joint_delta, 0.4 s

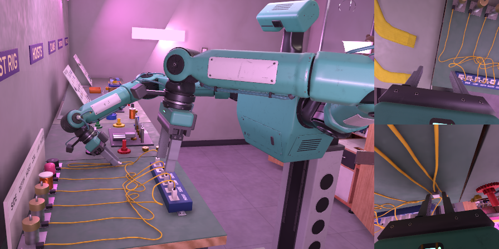R joints 86 32 -104 62 -55 106 -136, 603 -247 20, -67 17 -72, -24 -97 0, 28. L joints 120 50 -109 107 -78 82 -133, 584 259 219, 15 -2 -99, -11 -99 1, 70. Torso joints 592. Base. Camera 811 877 480, -39 -88 -26, -92 39 6

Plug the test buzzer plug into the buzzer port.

R499501500501500500501472 B500500500
